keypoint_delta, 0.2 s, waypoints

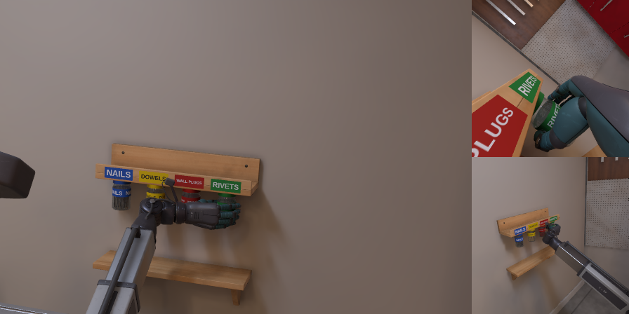R 5 458 1770, 63 0 78, 78 1 -63, 61, tips 15 9 122, 21 86 123, 4 86 123, -13 86 120, -27 87 105. Base. Camera 1588, 1 17 98, 100 -7 0

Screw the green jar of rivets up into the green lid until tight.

R491500507532501481499501493t500504500i500489500m500489500r500489500l500494502 B500500500
